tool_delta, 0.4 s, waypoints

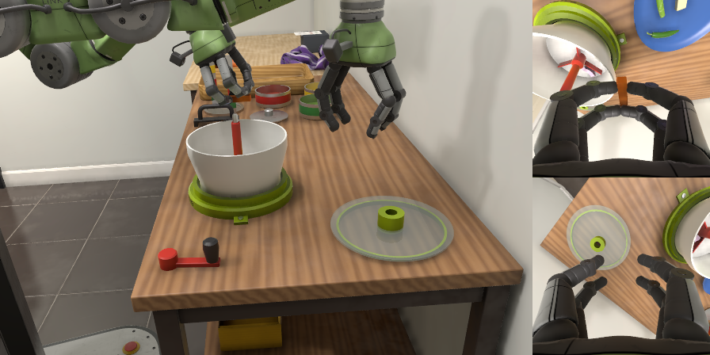R 128 242 670, 1 100 0, -80 0 60, 46, tips 18 -31 147, 18 31 147, -18 31 146, -18 -31 146. L -63 257 875, 42 90 -11, 28 -2 96, 8, tips 18 13 131, 18 -11 130, -18 -6 130, -18 6 130. Base. Camera 410, -2 44 90, 100 5 0

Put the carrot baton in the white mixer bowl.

R500500500500500500499t500500500i500500500m500500500r500500500 L423416490498493493492t500497498i500505498m500504498r500496498
